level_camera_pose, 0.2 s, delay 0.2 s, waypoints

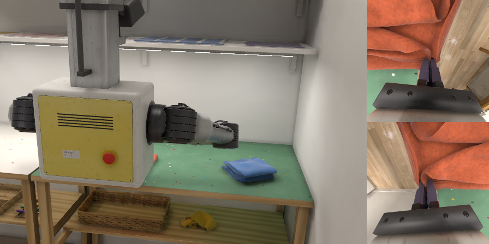R -169 639 1331, -11 97 -21, 14 22 96, 4. L -294 638 1350, 4 97 -24, -14 -23 -96, 3. Base. Camera 1456, 1 29 96, 100 -3 0
R458660583489597479514522596004 L426660587504597476486477404003 B500500500

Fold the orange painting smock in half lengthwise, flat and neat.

R456659573487594468514534593000 L425659578503594466486466407001
